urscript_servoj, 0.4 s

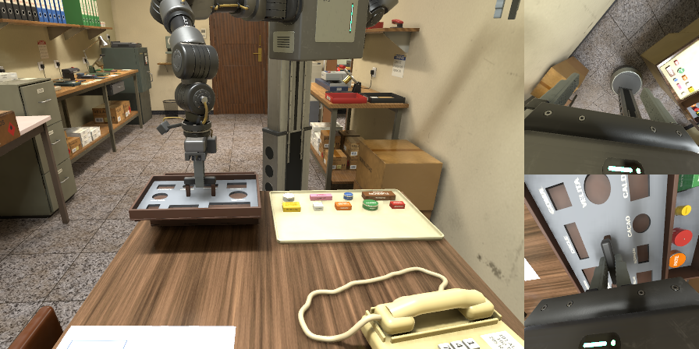R joints 86 83 -123 82 -54 4 -146, 327 -682 155, 0 0 -100, -83 56 0, 14. L joints 142 31 -140 86 -77 44 130, 540 376 566, 0 0 -100, 0 -100 0, 110. Torso joints 913. Base. Camera 1045 -1031 489, -74 56 -37, 60 80 0
servoj([1.5061, 1.4495, -2.1472, 1.4235, -0.9382, 0.0765, -2.5404]) # right
rq_move(223) # right
servoj([2.4810, 0.5432, -2.4421, 1.5039, -1.3474, 0.7595, 2.2757]) # left
rq_move(0) # left
set_torso([0.913])
set_base([0.000, 0.000, 0.0000])

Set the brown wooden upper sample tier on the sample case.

servoj([1.5011, 1.5688, -2.1270, 1.6340, -0.9503, -0.0380, -2.4905]) # right
rq_move(254) # right
servoj([2.4799, 0.5436, -2.4432, 1.5021, -1.3467, 0.7594, 2.2738]) # left
set_base([0.000, 0.000, 0.0005])
